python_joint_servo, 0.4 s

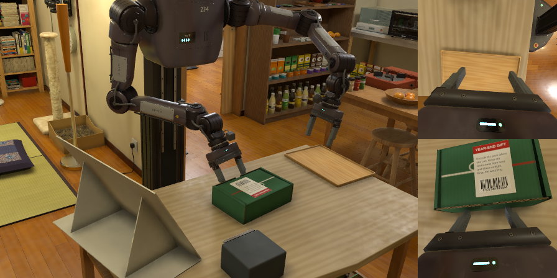R joints -12 5 -37 101 27 -52 5, 447 -28 800, 56 13 -82, 10 -99 -8, 80. L joints 71 68 -93 87 -66 9 15, 453 358 879, -2 -26 -97, -100 6 0, 100. Torso joints 799. Base. Camera 1417 -823 1494, -75 53 -40, 56 83 3
right.servo_j([-0.201, 0.088, -0.637, 1.758, 0.467, -0.906, 0.087])
right.gripper.move(0.080)
left.servo_j([1.247, 1.184, -1.618, 1.524, -1.148, 0.149, 0.262])
left.gripper.move(0.100)
torso.move(0.799)
base.move(0.000, 0.000, 0.000)

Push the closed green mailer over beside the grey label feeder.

right.servo_j([-0.015, -0.028, -0.449, 1.552, 0.159, -0.925, 0.111])
left.servo_j([1.224, 1.151, -1.647, 1.188, -1.154, 0.273, -0.016])
